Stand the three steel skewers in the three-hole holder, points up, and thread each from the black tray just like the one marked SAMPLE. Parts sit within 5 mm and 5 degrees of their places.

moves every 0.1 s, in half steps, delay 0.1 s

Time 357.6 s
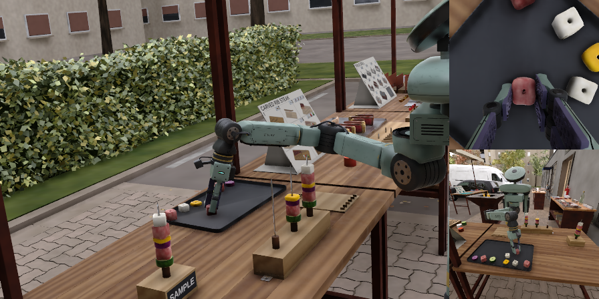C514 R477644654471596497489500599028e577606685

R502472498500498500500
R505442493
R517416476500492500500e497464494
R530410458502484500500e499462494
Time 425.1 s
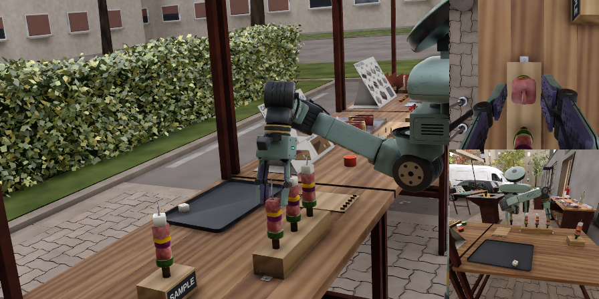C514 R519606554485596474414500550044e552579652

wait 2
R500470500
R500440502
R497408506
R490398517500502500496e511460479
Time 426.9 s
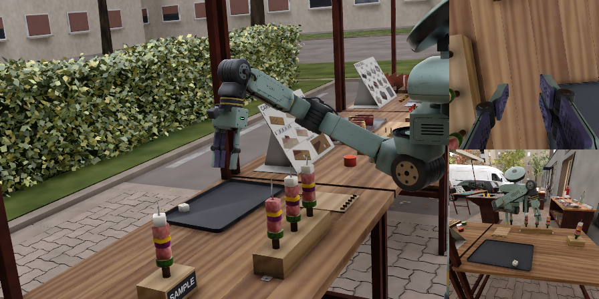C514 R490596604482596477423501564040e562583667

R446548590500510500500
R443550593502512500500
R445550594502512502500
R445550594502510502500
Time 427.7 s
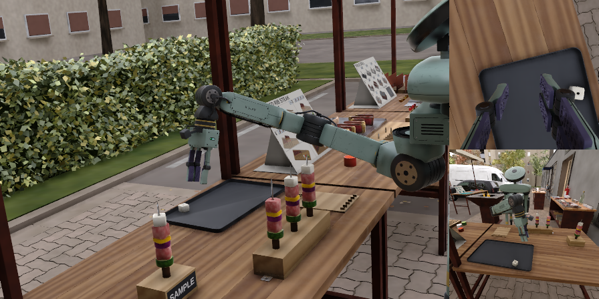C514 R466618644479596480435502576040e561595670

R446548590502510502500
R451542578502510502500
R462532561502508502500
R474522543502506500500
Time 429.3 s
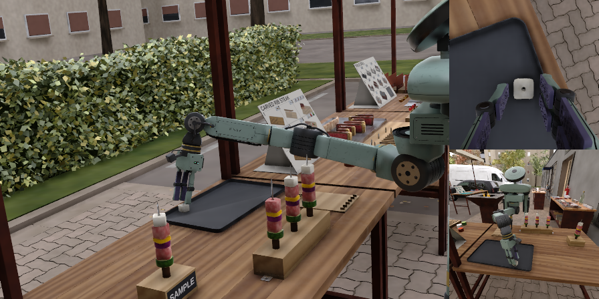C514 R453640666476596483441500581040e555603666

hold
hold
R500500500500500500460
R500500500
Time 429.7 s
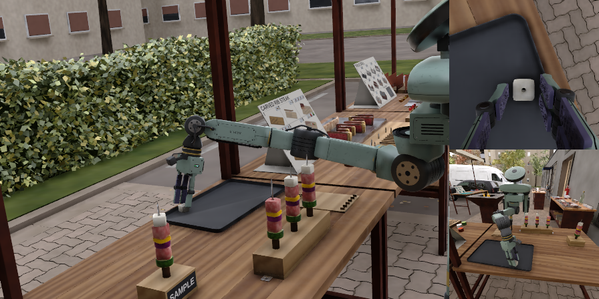C514 R453642666476596483441500581040e555604666

hold
hold
hold
hold
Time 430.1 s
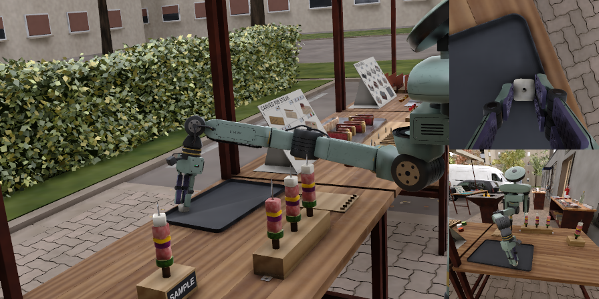C514 R453642666476596483441500581027e555604666

hold
hold
hold
hold
R500474498
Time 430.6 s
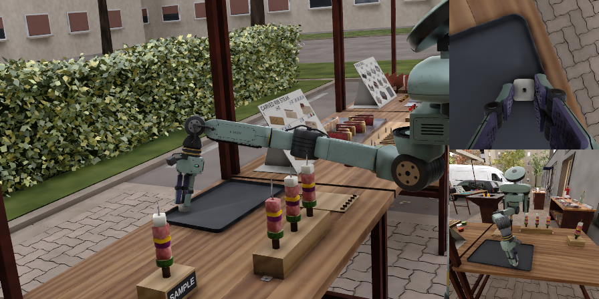C514 R453642666476596483441500581026e555604666

R505446493
R516422472500498500500
R529418451500494500500
R541428431500492500500
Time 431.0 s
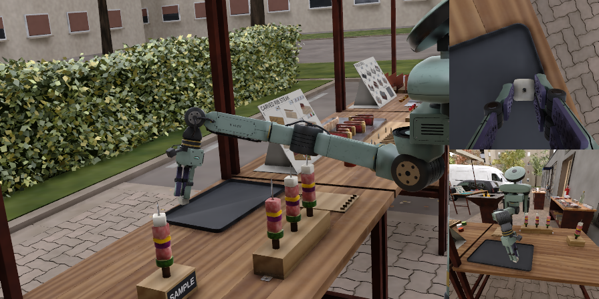C514 R455633663476596483441500580026e556599666

R549442418498490500500
R552452412498490498500
R554452410498490498500
R554454410498490498500
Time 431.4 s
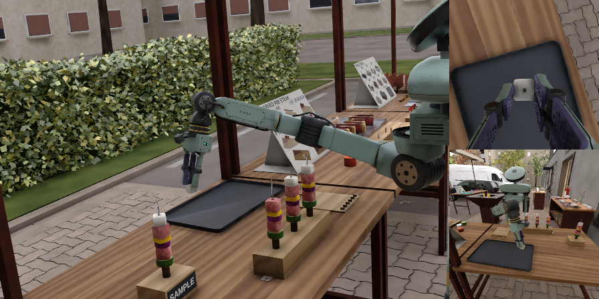C514 R464620648477596482436499577026e561595671

R554452410498490498500e510488503
R552452410498490498500
R553452408498490500500
R553452408498488500500
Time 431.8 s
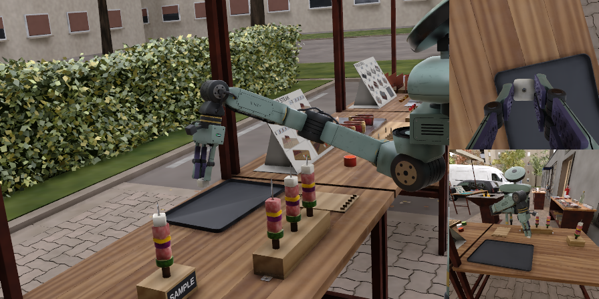C514 R476609627479596480430499572026e564590671

R553452408498488498500
R552454412498490498500
R552452410500490498500
R552452412500490500500
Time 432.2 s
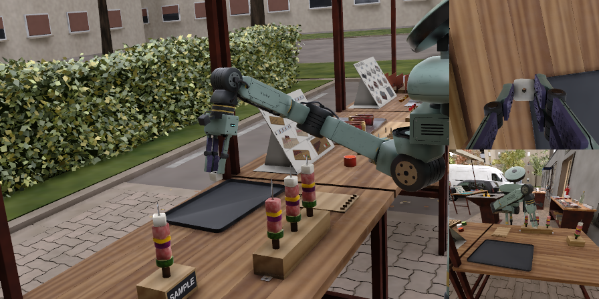C514 R487599609480596478425500566026e563584668

R552452410500490500500
R552452410498490500500
R552452412498490498500
R552454412498490498500e481470457
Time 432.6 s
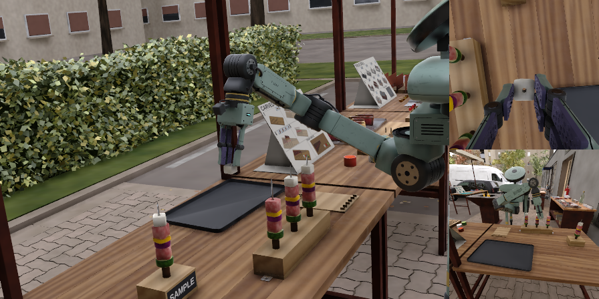C514 R498589590482596477421500561026e560576661

R552458410500490500500e482470455
R555466408500490500500e484470455
R557474405500490500500e486470454
R555490408498490500500e485480458
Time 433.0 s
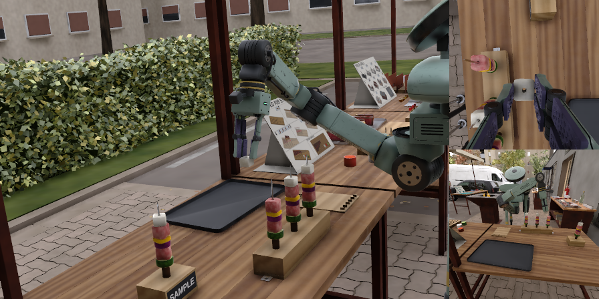C514 R508581574483596476417500556026e558571654

R550500414498492500500e485486460
R537506436498494500500
R526508457
R513506481
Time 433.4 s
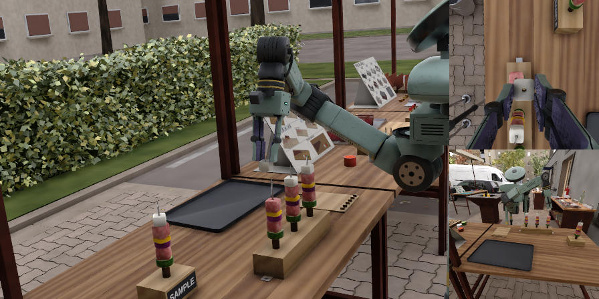C514 R519581556485596475414500551026e555567645

R503502494
hold
hold
R500512500
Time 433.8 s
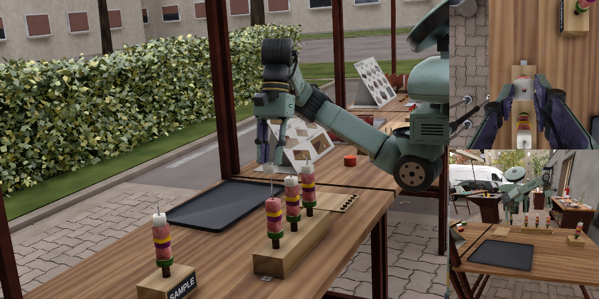C514 R519581555485595474414500551026e554567645

R502522500
R500528500
R500530500
R500544500
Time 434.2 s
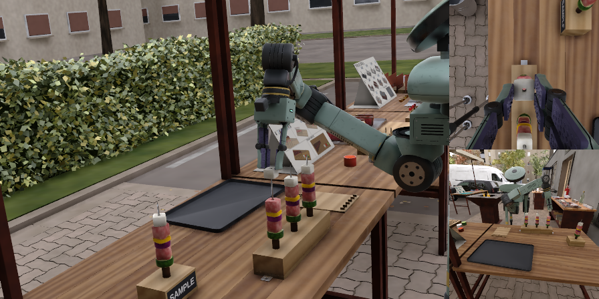C514 R520586554485595474414500551026e554570646

R500558500
R500556500
R500540500500500500514
R500520500
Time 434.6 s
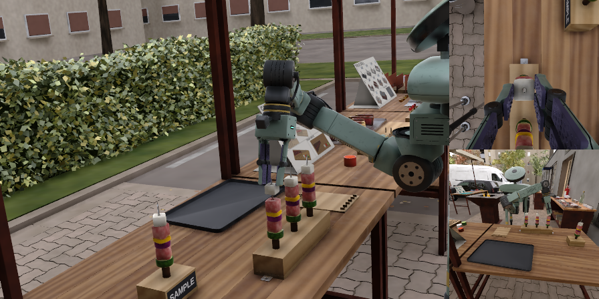C514 R520596554485595474414500551026e553574649

hold
hold
hold
hold
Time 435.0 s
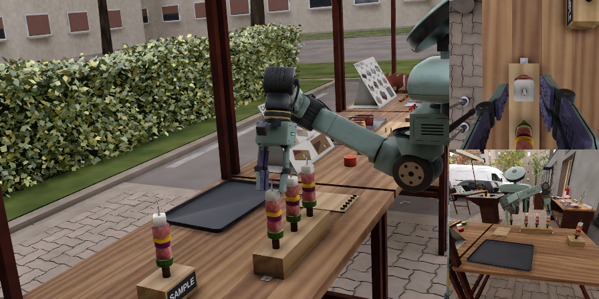C514 R520598554485595474414500551041e553575650

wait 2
R500478500
R502456500
R510432503
R521424511500500500540
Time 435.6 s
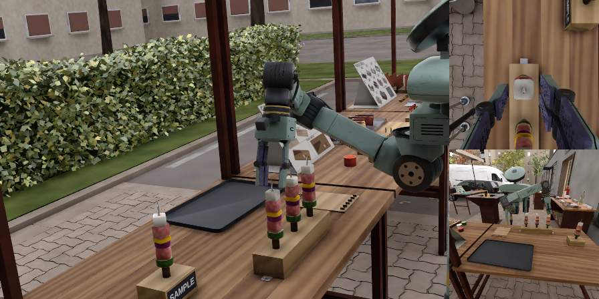C514 R520593554485595474414500551041e553573649

R543432522500500500540e520474505
R564456533500500500540
R574472538500500500540
R568478535502500498540
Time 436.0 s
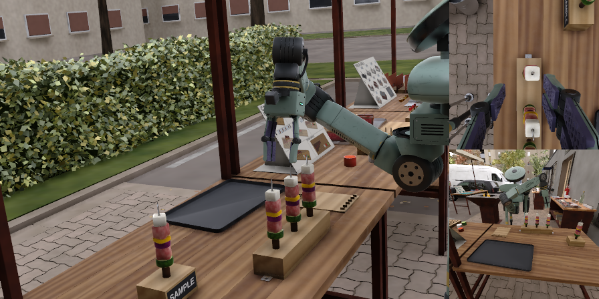C514 R530580560485595474414500551057e559567652

R551486525502500498540
R534490517
R517496510
hold
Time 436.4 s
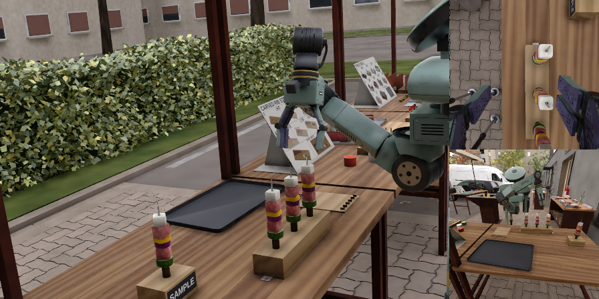C514 R539577564484595475414499551087e563566655

hold
hold
hold
hold
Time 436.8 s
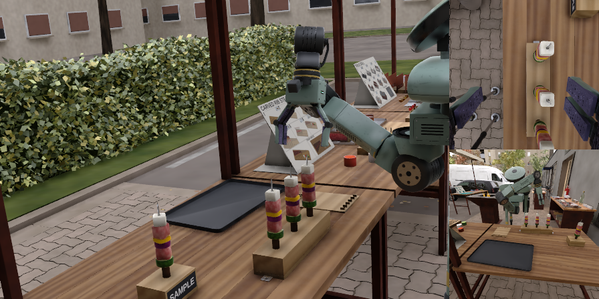C514 R540577565485596475414500551101e563566655

hold
hold
hold
hold
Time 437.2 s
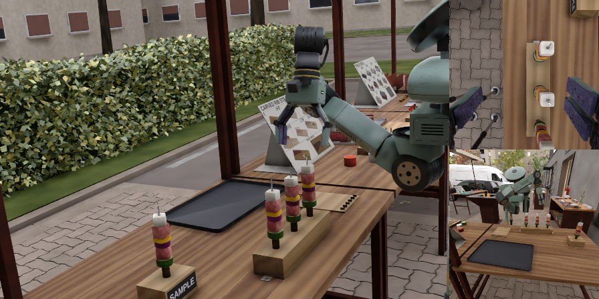C514 R540577565485596475414500551101e563566655

hold
hold
hold
hold
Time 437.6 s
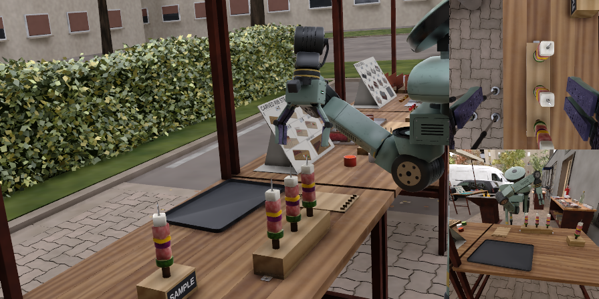C514 R540577565485596475414500551101e563566655

done
